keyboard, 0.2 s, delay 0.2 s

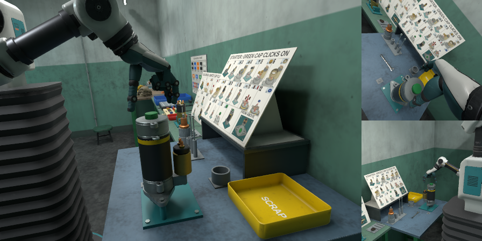R -73 88 527, 1 100 0, 80 -1 60, 96, tips 15 -9 124, 24 102 125, 6 102 125, -10 41 66, -21 39 59. Base. Camera 361, -2 25 97, 100 7 0

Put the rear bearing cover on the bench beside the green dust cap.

> a1 f20 s2 x1
